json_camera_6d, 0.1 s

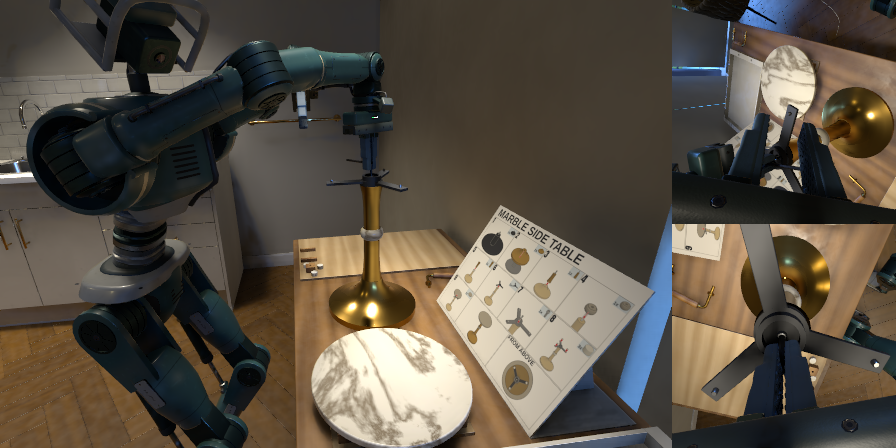R 78 -140 869, 6 94 33, -81 24 -54, 5. L -82 -259 915, 10 90 -42, -3 42 91, 26. Base. Camera 559, -4 -94 -35
{"right": {"position": [0.078, -0.140, 0.869], "rotation": [0.585, 0.237, -0.775, -0.809, 0.239, -0.538], "gripper": 0.005}, "left": {"position": [-0.082, -0.259, 0.915], "rotation": [-0.994, 0.079, -0.074, -0.033, 0.424, 0.905], "gripper": 0.026}, "base": [0.000, 0.000, 0.000]}

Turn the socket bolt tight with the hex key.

{"right": {"position": [0.082, -0.136, 0.868], "rotation": [0.339, 0.283, -0.897, -0.939, 0.160, -0.305], "gripper": 0.000}, "left": {"position": [-0.081, -0.258, 0.915], "rotation": [-0.994, 0.077, -0.074, -0.035, 0.423, 0.906], "gripper": 0.026}, "base": [0.000, 0.000, 0.000]}
